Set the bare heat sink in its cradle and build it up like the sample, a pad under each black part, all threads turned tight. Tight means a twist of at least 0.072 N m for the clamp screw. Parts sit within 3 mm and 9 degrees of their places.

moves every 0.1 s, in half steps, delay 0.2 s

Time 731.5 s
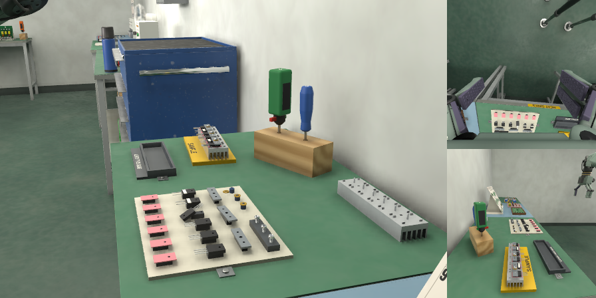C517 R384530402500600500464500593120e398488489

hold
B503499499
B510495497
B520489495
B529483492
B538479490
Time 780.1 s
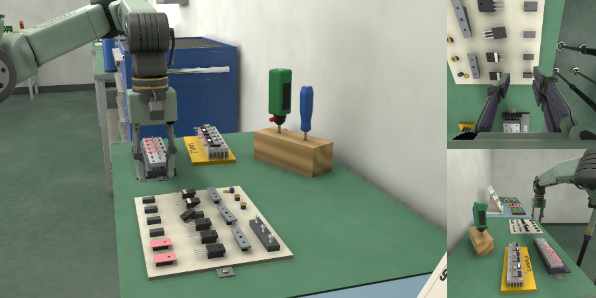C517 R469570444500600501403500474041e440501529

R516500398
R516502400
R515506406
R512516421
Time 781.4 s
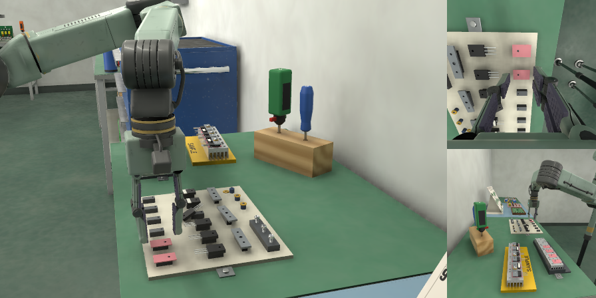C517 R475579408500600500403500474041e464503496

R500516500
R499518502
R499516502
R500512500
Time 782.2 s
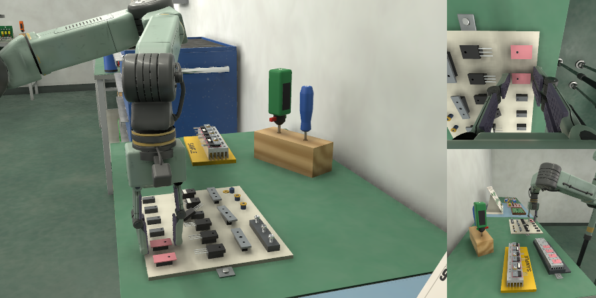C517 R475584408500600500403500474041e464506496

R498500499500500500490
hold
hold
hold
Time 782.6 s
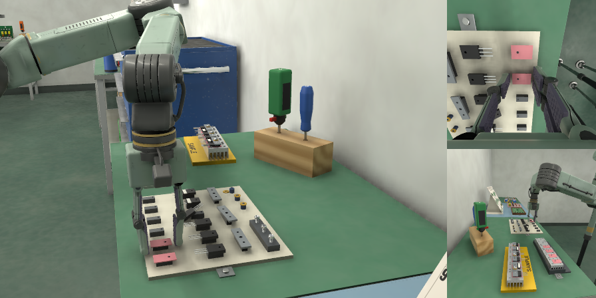C517 R475584408500600500403500474040e464506496

hold
hold
R500478500
R500456504
R497442528
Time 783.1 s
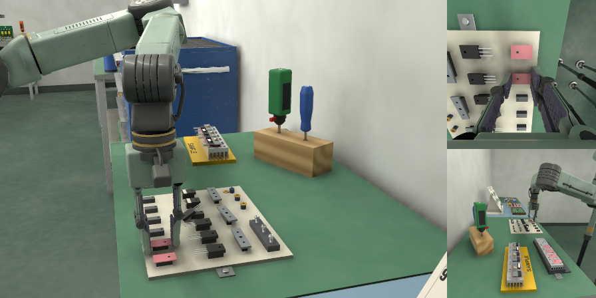C517 R475583408500600500403500474033e464505496

R493442553
R489460578
R485482594
R484496602
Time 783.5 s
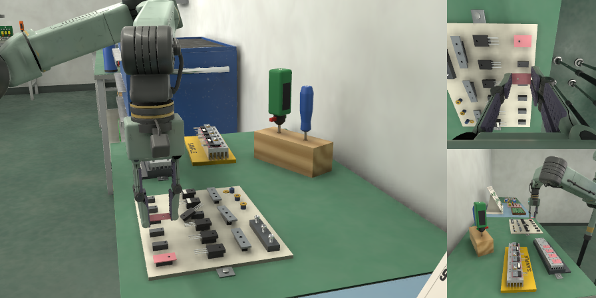C517 R474571416501600500403501474033e457499507

R484498604
R484500602
R484502604
R484502604
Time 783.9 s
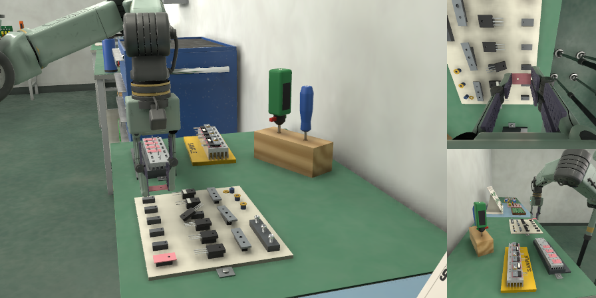C517 R470570437501600500403500474033e442499526

R486500601
R485500603e406520564
R484502600
R486500601
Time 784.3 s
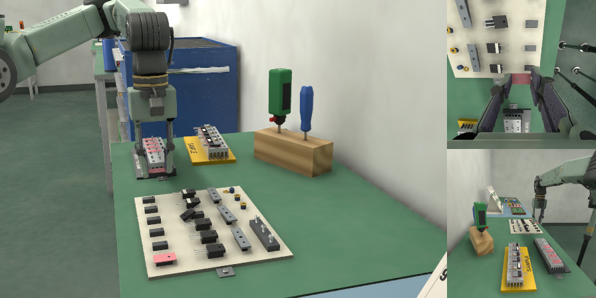C517 R466570460500600500403500474033e422503542

R484500604
R484500602
R484502600
R487502595
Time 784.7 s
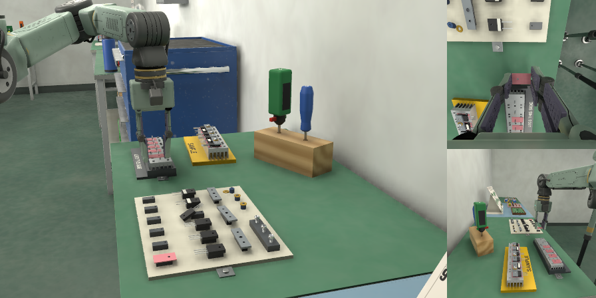C517 R463570482500600500403500474033e400507550

R489506587
R491514561
R494518537
R499512515
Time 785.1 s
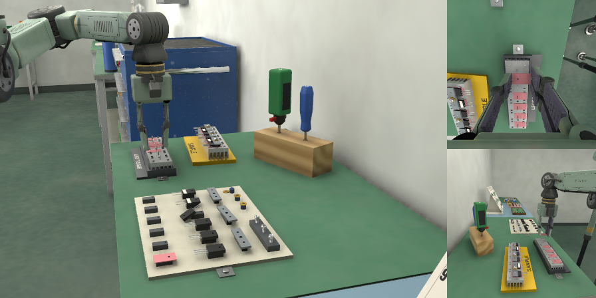C517 R460571501500600500403500474033e384511553

R500504504
hold
hold
R500504500
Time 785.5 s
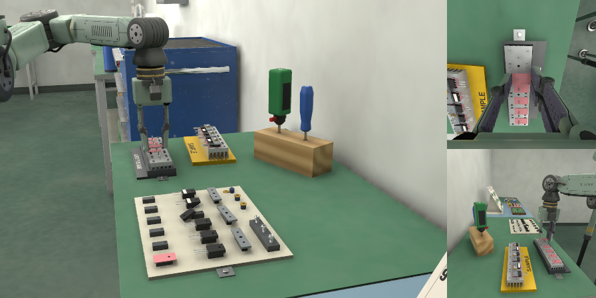C517 R459573504500600500403500474033e383512553

R500508500500502500500
R498512499
R498516499
R499516502
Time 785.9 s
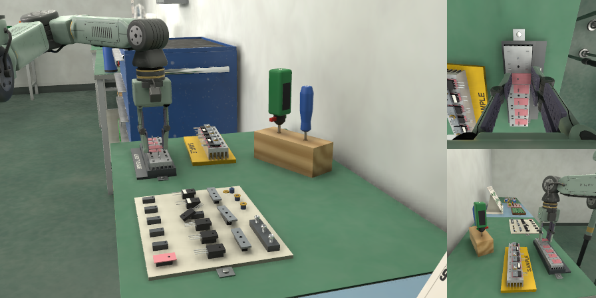C517 R459575504500600500403500475033e383512553

R500514500
R500510500
hold
hold
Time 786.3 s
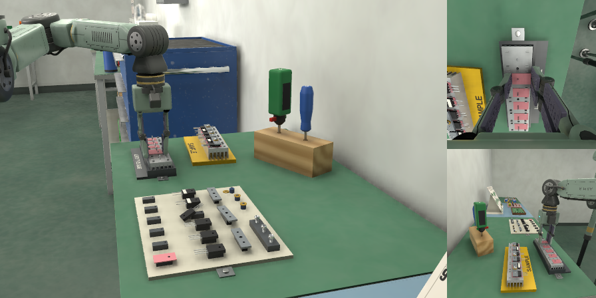C517 R459578504500600500403500475033e383514553

R500500500500500500505
hold
hold
hold
hold
